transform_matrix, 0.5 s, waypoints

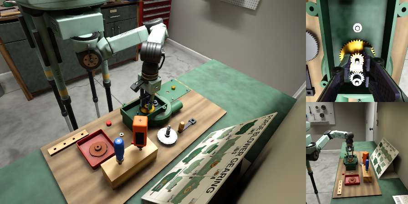R 600 65 103, 0 0 -100, -100 0 0, 21. Camera 994 -318 623, -51 53 -68, 67 74 8
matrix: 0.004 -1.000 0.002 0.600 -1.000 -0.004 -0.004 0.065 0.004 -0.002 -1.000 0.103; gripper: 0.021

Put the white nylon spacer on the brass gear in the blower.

matrix: 0.004 -1.000 -0.001 0.600 -1.000 -0.004 0.003 0.065 -0.003 0.001 -1.000 0.101; gripper: 0.040
